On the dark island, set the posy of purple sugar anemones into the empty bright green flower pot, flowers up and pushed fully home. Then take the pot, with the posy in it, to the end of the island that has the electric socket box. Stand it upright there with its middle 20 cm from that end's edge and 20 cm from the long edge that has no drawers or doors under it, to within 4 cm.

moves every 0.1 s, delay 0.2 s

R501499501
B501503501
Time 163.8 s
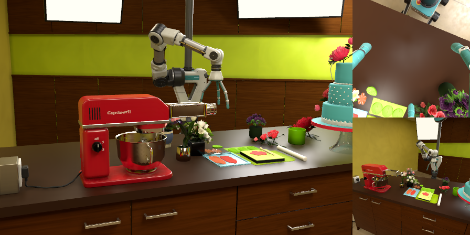C509 R555573799500600500598500520175t500404700i583548700m417548700e472470812

B502512504
B504525508
B506538512
B509548516
R508500503 B510557519
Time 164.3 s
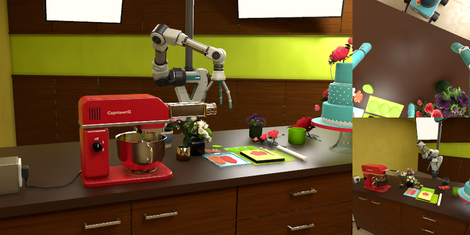C509 R561573799501600500598499522175t500404700i583548700m417548700e478470811

B511562521
B511565522
B511565523
B511564522
B510559520
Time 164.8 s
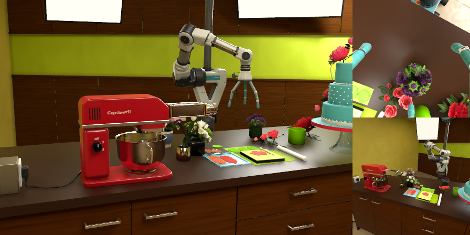C509 R603573805500600500596500529175t500404700i583548700m417548700e516470811

B509553518
B508544516
B506534512
B504522507
hold
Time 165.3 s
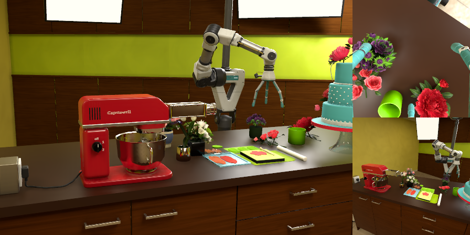C509 R637573812500600500594500535175t500404700i583548700m417548700e549470812

hold
hold
hold
hold
hold
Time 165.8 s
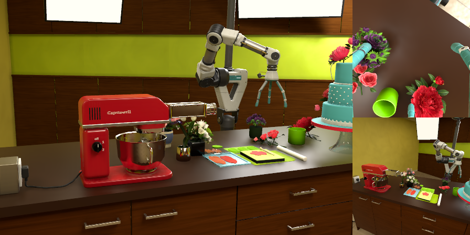C509 R639573812500600500593500536175t500404700i583548700m417548700e554470812

hold
hold
hold
hold
R492499496500499500500t500503500i498499500m502499500
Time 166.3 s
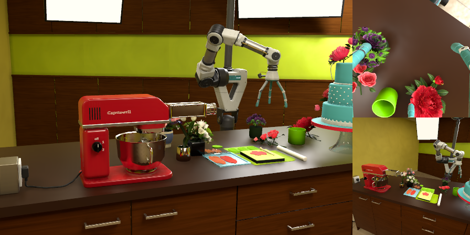C509 R641573813500600500593500536175t500404700i583548700m417548700e556470812

R483499489500498500500t500508500i493496500m507496500
R471498480500497500500t500503501i495497502m505497502
R462499473500495500500t500515504i480489505m520489505
R458501470500495500500t500503499i498499499m502499499
R457505469500495500500t500500498
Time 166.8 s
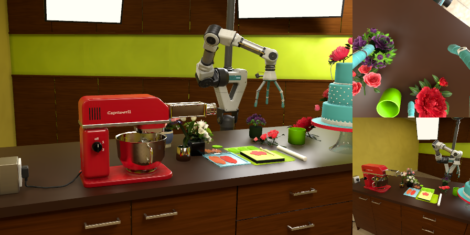C509 R635573808500600500593500538167t500409700i577545701m423545701e551471811

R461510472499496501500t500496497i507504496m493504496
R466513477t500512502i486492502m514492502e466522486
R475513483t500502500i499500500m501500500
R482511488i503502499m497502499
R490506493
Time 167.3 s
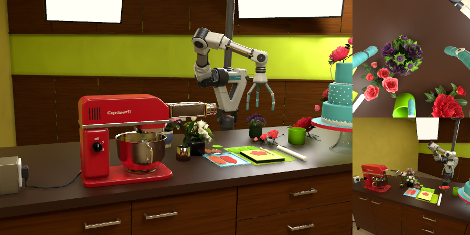C509 R618576796500600500590500543143t500420701i567539701m433539701e535476807

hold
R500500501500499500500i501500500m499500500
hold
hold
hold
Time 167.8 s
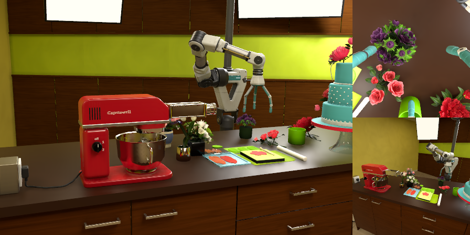C509 R615578793500600500590500544158t500415699i574543699m426543699e530480804

R492499500t500503501i497498501m503498501
R481499498t500508501i490494502m510494502e477511497
R467500494t500502501i497498501m503498501e462518497
R459503493t500507501i491495502m509495502e455524497
R463515493t500497499i504503499m496503499e460530494
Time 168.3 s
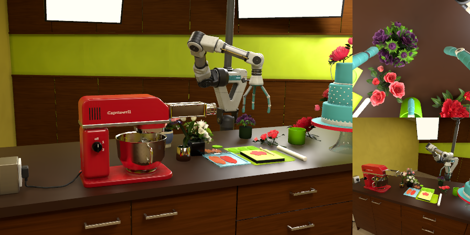C509 R611579792500600500590500544145t500420700i568539701m432539701e528480804

R473528496t500497499e472532490
R486537498
R495537500
R499532501
R501525502
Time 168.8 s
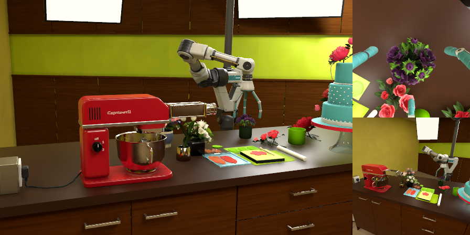C509 R599588789500600500590500544152t500417700i571541700m429541700e514491801

R501515502
R501507502
hold
hold
hold
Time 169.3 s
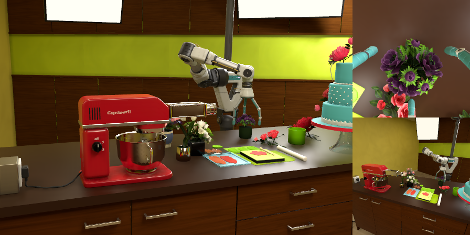C509 R599596790500600500590500544152t500417700i571541700m429541700e515495798

hold
hold
R501498502
R502498502
hold
R501498502
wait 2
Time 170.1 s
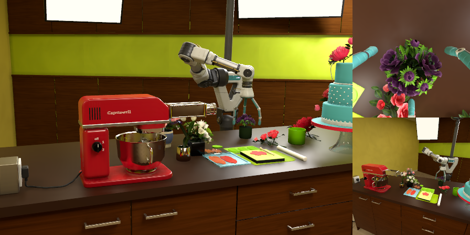C509 R599596790500600500590500544152t500417700i571541700m429541700e515495798

Rt500504500i497498500m503498500
Rt500510500i492495500m508495500
Rt500511500i491495500m509494500
Rt500511500i491495500m509495500
Rt500511500i491495500m509495500
Rt500511500i491494500m509495500
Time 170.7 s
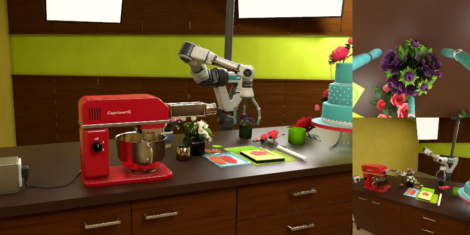C509 R599596790500600500590500544132t500428700i563537700m437536700e515495798

Rt500511500i491494500m509495500
Rt500500499i499500500m501500500
Rt500503500i493497500m506496500
Rt500507500i488493500m512493500
R501495501t500511500i485491500m515492500
R501488501500498500500
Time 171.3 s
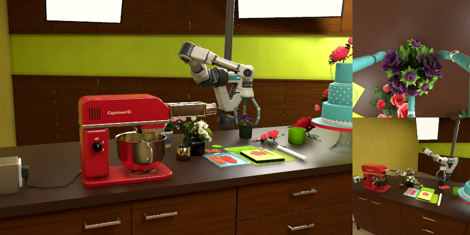C509 R599596790500600500590500544115t500438699i556532700m444532700e515495798

R503477501500495500500
R505466500500492500500
R511457497500488500500
R519451492500484501500
R529452487500481501500e522486500
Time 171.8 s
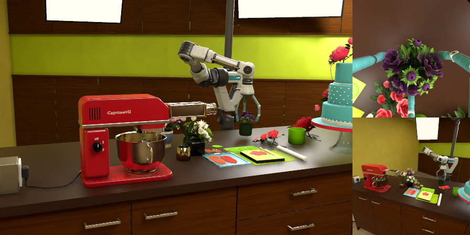C509 R600590790500600500588500548112t500440699i555533700m446531700e514494799

R537459483500478500500e532488497
R544470480500477500500i486488500m512495500e539494493
R550479476500476500500
R556487473500476500500
R560491471499476500500
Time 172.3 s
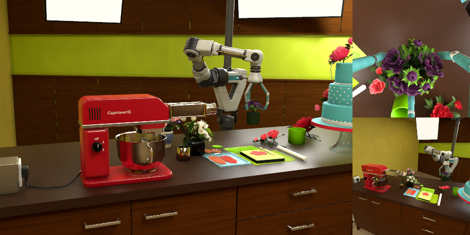C509 R611573784500600500572500569112t500439699i556533700m446531700e524488799

R561493470499476499500
R562494470499476499500
R562494470499476499500
R562495469499476499500
R560495471499477499500
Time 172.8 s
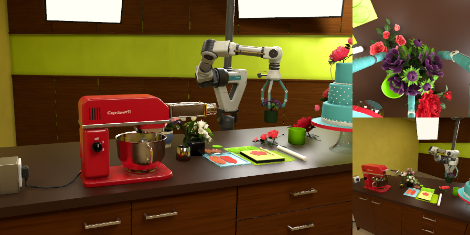C509 R635569772499600501545499590112t500439699i556533700m446531700e549492795

R554495474499480500500
R546495479499483500500
R535496484499487499500i486487500m512495500
R524497489499490499500
R513497495
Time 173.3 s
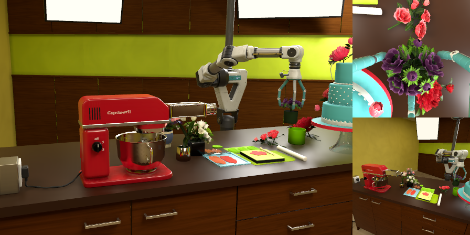C509 R658567761499600501515499599112t500439699i556533700m446531700e577501797

hold
hold
hold
R500499501499500500500
hold
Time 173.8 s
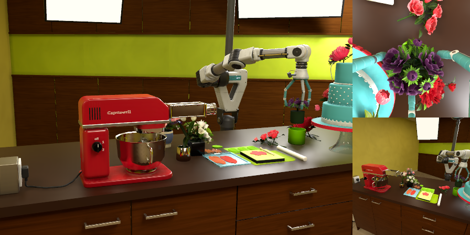C509 R664567758500600501506499600112t500439699i557532700m447532700e586505800

R501503501
R502507501
R502510501501500501500
R502510501t501510501i485489500m510495500
R502511501
R501513502
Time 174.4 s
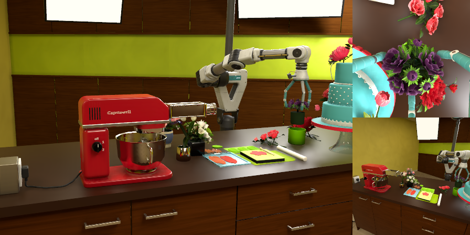C509 R665569757500600500506500600112t500439699i557532700m447532700e586505799

R500517502
R500520502
R500525501
R501528501
R500531502
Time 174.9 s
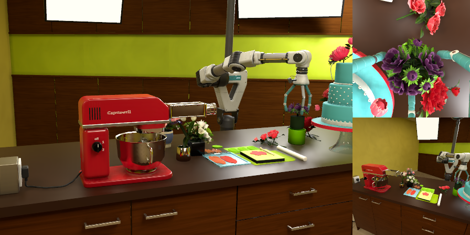C509 R665575757499600501506499600112t500439700i557532700m447532700e586508798

R500531501
R500529502
R500526501
R501520502
R500515502
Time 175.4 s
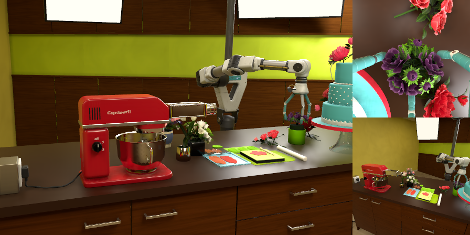C509 R665588757499600501506499600112t500439700i557532700m447532700e585514796

R501511502
R500508501
hold
hold
hold
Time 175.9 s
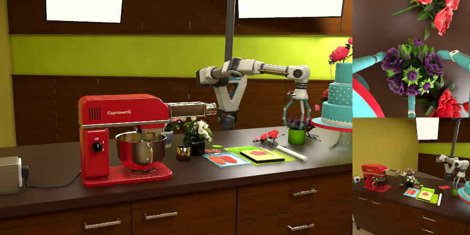C509 R665594757499600501506499600112t500439700i557532700m447532700e585517795

R501499501
Rt501510500m509496500
hold
hold
hold
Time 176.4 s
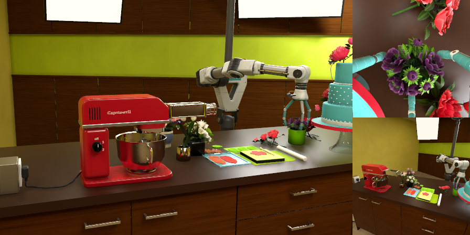C509 R665594757499600502506498600112t500440700i557533700m447532700e585517795

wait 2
R500499502500500500500
hold
Rt501505500i492494500m505498500
Rt500501500i499500500m501500500
Rt500499500i501500500m499500500
Rt500498500i501500500m499501500
R501499501t500498500i502500500m498501500
Rt500498500i502501500m498502500
Rt500491500i507504500m493504500
Rt500486500i510506500m488506500
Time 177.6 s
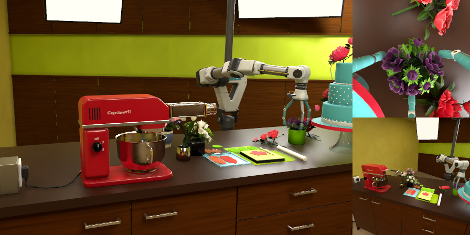C509 R665594757499600502506498600117t500437699i560534699m445533700e585517795

R500499502t500487500m489505500
Ri503502500
Rt500498500i499500500
hold
R500503502499500500500
R500511503
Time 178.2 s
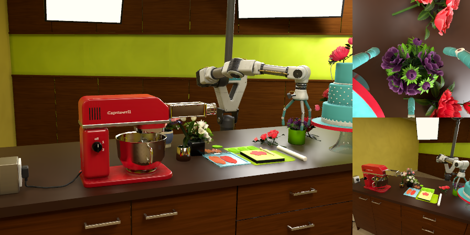C509 R665594757499600502506498600144t500421700i569539699m433539700e585517795

R499520505498500499500
R500528506
R499531507498500499500
R500528506
R500521505
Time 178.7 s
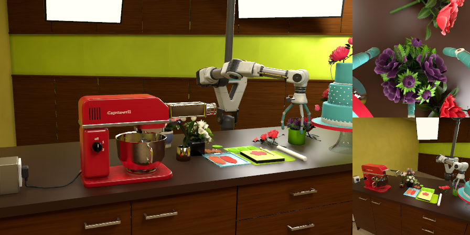C509 R665601758500600500506500600144t500422700i568539699m433539700e583519794

R501512504
hold
hold
hold
Rt500502500i498499500m501499500
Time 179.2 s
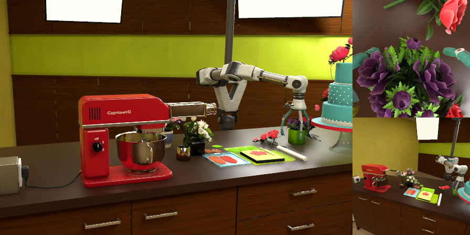C509 R665608759500600499506501600144t500422700i568539699m433539700e582522793

Rt500507500i493496500m506496500
Rt500512500i489494500m510494500
Rt500512500i489494500m510494500
Rt500512500i489494500m510494500
Rt500512500i489494500m510494500
Rt500512500i489494500m510494500
R500499502t500497500i490494500m510494500
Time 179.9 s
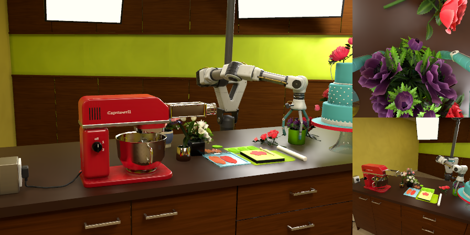C509 R665608759500600499506501600114t500436700i555532699m444532700e582522793

Ri490494500m510494500
Ri490494500m510494500
Ri501500500m510494500
Rt500503500i497498500m504499500
Rt500513500i486493498m514493498
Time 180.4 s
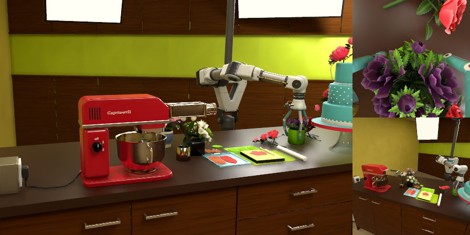C509 R665608759500600499506501600092t500437700i542524700m459523700e582522793

Rt500523499i472485495m525486494
Rt500528497i462479490m536480489
Ri462479490m537481489
R500498501
R500492501m537482489
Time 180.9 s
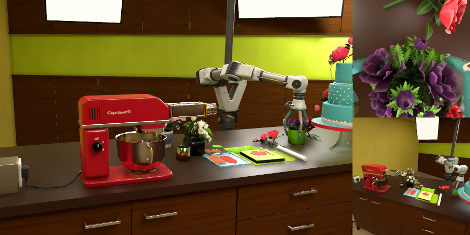C509 R665609759500600499506501600083t500446699i540523699m462520699e582522793

R500485501
R501472501t500522498m537482490
R501460502
R500446503
R497436504i462481490m537483490
R492430508
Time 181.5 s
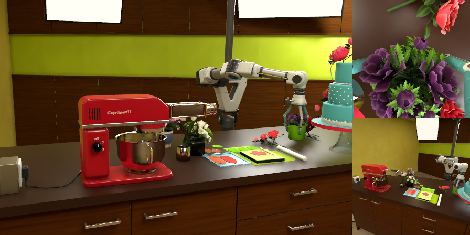C509 R665600759500600499506501600083t500446699i541523699m463521699e582519793

R486430512
R478434518
R470438522
R462445528e458464503
R457451532i461481490m538484490e452467503
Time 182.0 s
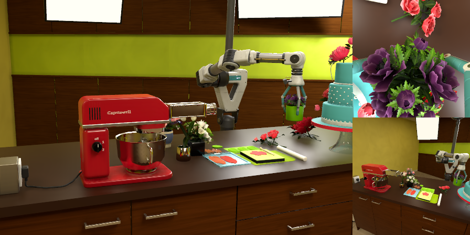C509 R660574762500600499506501600083t500446699i540523699m463521699e577505795

R452458535501500501500e448470504
R450462536e446475505
R449464537e445477508
R449465538i460482490m538484490e446481509
R453468535e451484510
